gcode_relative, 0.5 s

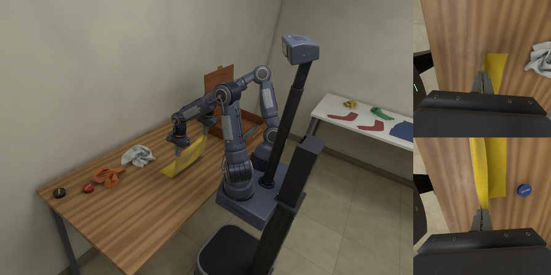R 430 -65 194, 0 0 -100, 100 1 0, 2. L 428 182 174, 0 0 -100, 100 1 0, 3. Base. Camera -261 1013 1006, 44 -71 -55, -80 -59 11

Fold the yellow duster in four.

T1 G91 G1 X-27.9 Y0.2 Z-26.8 A0.0 B0.0 C0.0 S2.8
T2 G91 G1 X-27.8 Y-0.2 Z-27.4 A0.0 B0.0 C0.0 S2.7
